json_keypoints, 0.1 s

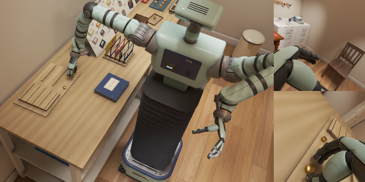R 91 -627 34, 1 0 -100, 100 1 1, 29, tips 13 18 105, 20 60 105, 6 60 105. L 497 205 498, 68 -58 -44, -61 -78 9, 81, tips 13 10 103, 18 -89 104, 3 -89 105. Base. Camera 1059 99 1322, -62 -18 -76, -41 90 11
{"right": {"points": [90.0, -627.7, 153.5, 66.4, -627.6, 33.4, 115.1, -627.3, 33.7], "thumb": [12.7, 18.5, 104.6], "index": [20.4, 59.7, 105.4], "middle": [5.6, 59.9, 105.4]}, "left": {"points": [415.1, 275.2, 550.9, 466.0, 165.7, 502.4, 527.8, 244.6, 493.5], "thumb": [12.7, 10.3, 103.3], "index": [17.8, -89.0, 104.3], "middle": [3.4, -89.5, 105.3]}, "base": [0.0, 0.0, 0.000]}

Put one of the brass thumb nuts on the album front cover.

{"right": {"points": [90.8, -625.7, 141.6, 66.5, -626.5, 21.5, 115.5, -626.2, 21.6], "thumb": [12.8, 18.3, 104.6], "middle": [5.6, 60.5, 105.7]}, "left": {"points": [415.3, 275.4, 551.0, 466.1, 165.9, 502.5, 527.9, 244.7, 493.6]}}
